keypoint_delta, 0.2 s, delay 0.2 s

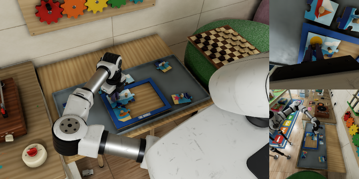R -74 868 683, 1 100 0, 59 0 81, 12. Base. Camera 1635, 1 76 65, 100 -2 0

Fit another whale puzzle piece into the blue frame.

R500509500507499509493499490 B500500500
